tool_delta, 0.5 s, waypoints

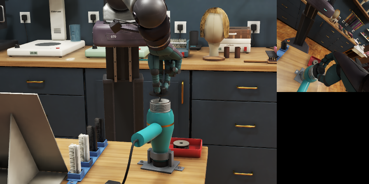R 53 267 1087, 0 100 0, 37 0 93, 26, tips 15 24 124, 24 66 125, 6 65 125, -10 43 56, -22 42 51. Base. Camera 497, 0 25 97, 100 2 0

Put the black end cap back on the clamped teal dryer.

R499501504500500500485t502519495i498490497m500491497r500500500l501499501 B500500500
